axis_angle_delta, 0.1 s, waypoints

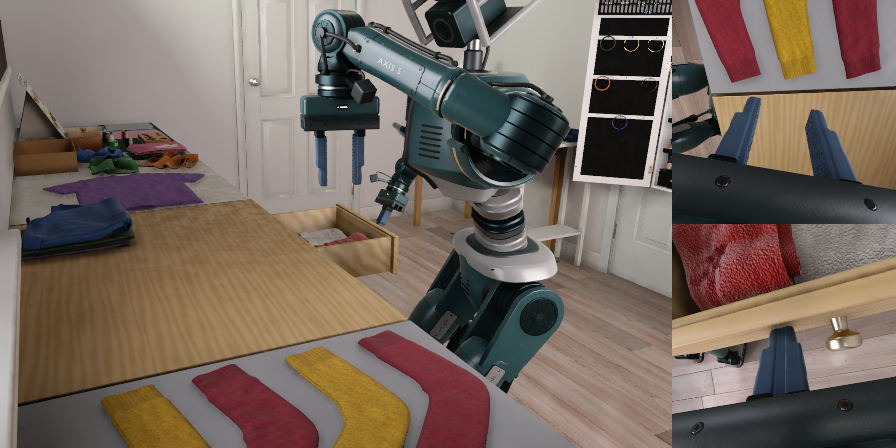R 78 -549 750, 47 23 -85, 26 -96 -11, 0. L 359 327 1125, -1 2 -100, 100 0 -1, 41. Base. Camera 519 1219 1337, -16 -94 -30, -99 17 1

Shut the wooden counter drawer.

right position: 0.8 0.2 0.0; rotation: 0.14 -0.19 0.97 0.4
left position: 0.0 0.0 0.0
base: 0.0 0.0 0.0
